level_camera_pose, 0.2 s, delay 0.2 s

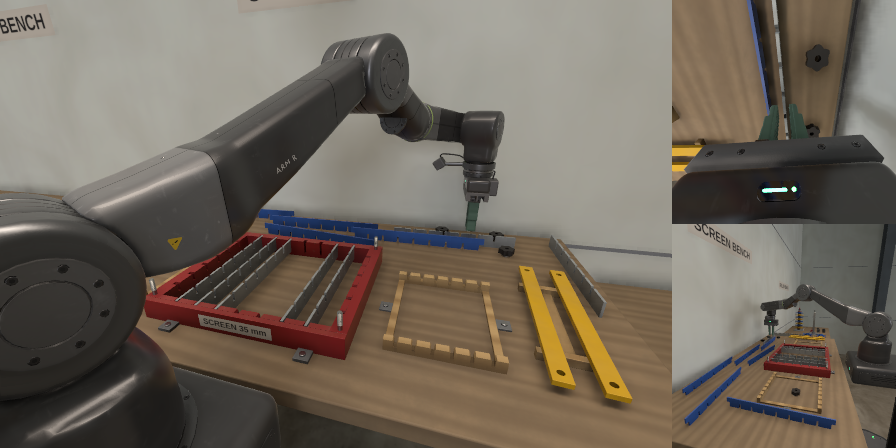R 322 289 728, 0 100 0, 30 0 95, 15. Base. Camera 345, -1 36 93, 100 2 0
R581572432500600500530500595015 B500500500

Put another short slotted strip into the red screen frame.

R581575432500600500530500595019
